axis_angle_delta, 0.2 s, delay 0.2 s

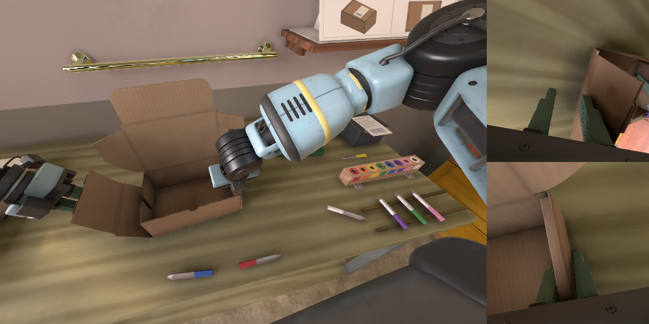R 535 -82 22, 41 1 -91, 4 -100 1, 16. L 523 233 70, 1 -58 -82, 2 -82 58, 31. Base. Head -17 46. Camera 225 -24 430, 67 -20 -72, -29 -96 0

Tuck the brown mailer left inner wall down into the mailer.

right position: 0.3 0.0 -1.0; rotation: -0.39 -0.83 -0.40 1.1; gripper: 1.6
left position: 0.2 -4.2 2.3; rotation: -1.00 -0.02 0.01 9.0; gripper: 8.5
base: 0.0 0.0 0.0
